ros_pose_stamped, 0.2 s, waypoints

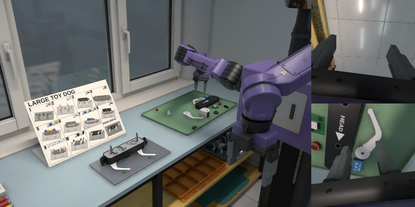R -192 -687 809, 0 0 -100, 60 -80 0, 46. L 492 151 1017, 0 0 -100, 0 100 0, 94. Base. Camera 1026 476 1461, -54 -73 -41, -80 60 -1
right_pose: {position: {x: -0.1923, y: -0.6870, z: 0.8093}, orientation: {x: -0.949, y: -0.315, z: 0.001, w: 0.001}}
right_gripper: {position: 0.0457}
left_pose: {position: {x: 0.4924, y: 0.1509, z: 1.0166}, orientation: {x: 0.000, y: -1.000, z: 0.000, w: 0.001}}
left_gripper: {position: 0.0940}
base: {forward: 0.0000, left: 0.0000, turn_left: 0.000}

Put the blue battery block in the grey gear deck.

right_pose: {position: {x: -0.2603, y: -0.7111, z: 0.8093}, orientation: {x: -0.973, y: -0.229, z: 0.001, w: 0.001}}
right_gripper: {position: 0.0652}
left_pose: {position: {x: 0.4923, y: 0.1507, z: 1.0164}, orientation: {x: 0.000, y: -1.000, z: 0.000, w: 0.000}}
base: {forward: 0.0001, left: 0.0001, turn_left: 0.000}
